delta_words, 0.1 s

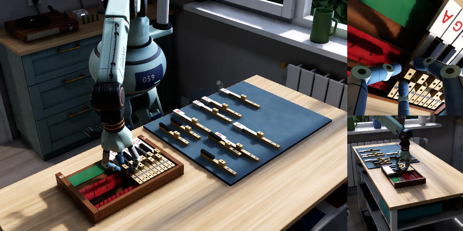R -164 776 983, 6 100 8, 76 -9 64, 29, tips 0 -15 143, 22 11 146, -26 11 145. Base. Camera 837, -1 52 85, 100 1 0

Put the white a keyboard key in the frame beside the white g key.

R left 1 up 8 near 1 tipaway 0 open 20t500482505i500503500m492512502
